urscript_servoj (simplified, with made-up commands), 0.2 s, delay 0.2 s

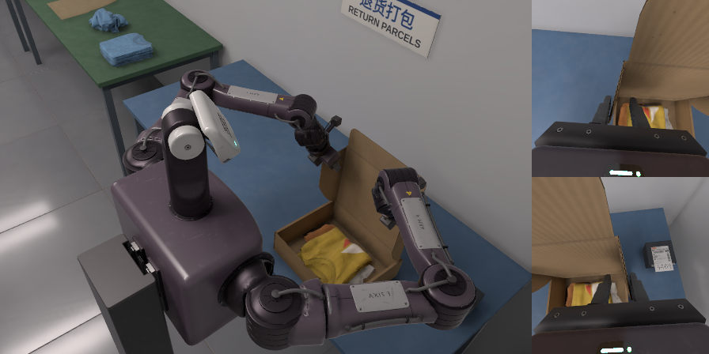R joints 92 36 -91 95 -72 -28 147, 623 -135 1102, 56 -2 -83, -4 -100 0, 33. L joints 95 40 -96 95 -65 -23 138, 635 154 1103, 56 -3 -83, -5 -100 0, 33. Torso joints 845. Base. Camera -192 -499 2042, 46 54 -70, 78 -62 4
right: servoj([1.5980, 0.6240, -1.5961, 1.6565, -1.2486, -0.4960, 2.5652])
right: rq_move(179)
left: servoj([1.6507, 0.6942, -1.6720, 1.6533, -1.1282, -0.4071, 2.4121])
left: rq_move(179)
set_torso([0.845])
set_base([0.000, 0.000, 0.0000])

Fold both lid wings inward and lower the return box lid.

right: servoj([1.5968, 0.6215, -1.5966, 1.6490, -1.2451, -0.4953, 2.5601])
left: servoj([1.6493, 0.6913, -1.6725, 1.6471, -1.1257, -0.4062, 2.4089])
